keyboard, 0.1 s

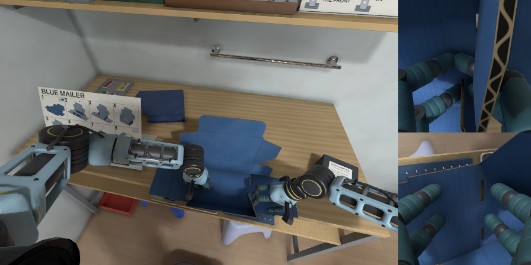R 227 633 230, -34 93 11, -91 -36 22, 47, tips 19 -30 131, 19 34 132, -19 30 131, -19 -30 131. L -8 650 312, 5 99 16, -97 1 24, 0, tips 18 -4 126, 19 -15 126, -19 -6 126, -19 11 128. Base. Camera 1496, 0 75 66, 100 0 0

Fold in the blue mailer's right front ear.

R> d26 r1 w6 i2 q4 l2 x3 index 0 -2 0
